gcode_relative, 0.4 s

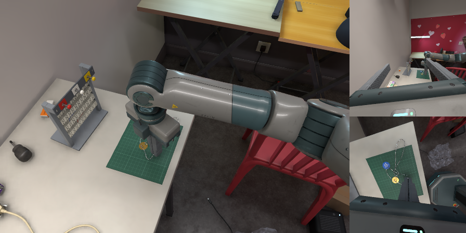R 557 -477 23, 0 0 -100, -97 26 0, 1. L 593 47 392, 37 -93 -7, -92 -37 12, 128. Camera 357 -200 640, 27 -52 -81, -89 -46 0

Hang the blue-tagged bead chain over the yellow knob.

T1 G91 G1 X-3.2 Y-4.2 Z-2.3 A0.0 B0.1 C-1.4 S0.1
